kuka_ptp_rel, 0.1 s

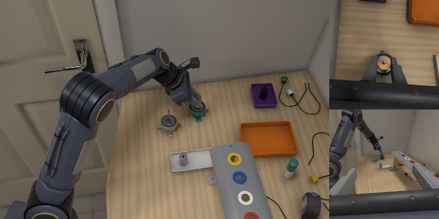R joints 4 6 3 103 65 86 62, 379 -67 313, -5 99 -9, 98 6 17, 110. L joints 21 19 -59 89 53 50 96, 336 658 70, 54 18 -82, 32 -95 0, 24. Torso joints 386. Base. Camera 469 -49 999, -19 56 -81, 96 29 -3

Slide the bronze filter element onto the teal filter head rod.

L: GRIP(55.9)
